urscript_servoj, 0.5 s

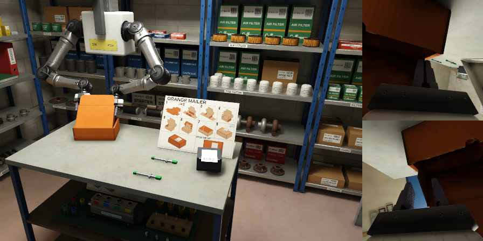R joints 36 24 -89 111 -11 -72 84, 401 7 139, 70 25 -67, -25 96 9, 41. L joints 44 43 -107 120 -11 -93 126, 359 208 115, 70 24 -67, -40 91 -9, 2. Torso joints 583. Base. Camera 1759 1065 759, -88 -27 -39, -30 95 2
servoj([0.6227, 0.4220, -1.5579, 1.9344, -0.1836, -1.2629, 1.4594]) # right
rq_move(144) # right
servoj([0.7596, 0.7438, -1.8755, 2.0894, -0.1946, -1.6231, 2.1923]) # left
rq_move(248) # left
set_torso([0.583])
set_base([0.000, 0.000, 0.0000])

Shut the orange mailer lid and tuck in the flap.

servoj([0.8425, 0.5825, -1.5886, 1.9853, 0.2826, -1.1772, 1.1772]) # right
rq_move(87) # right
servoj([0.7604, 0.7454, -1.8746, 2.0866, -0.1926, -1.6184, 2.1935]) # left
rq_move(246) # left
set_base([0.000, 0.000, -0.0001])
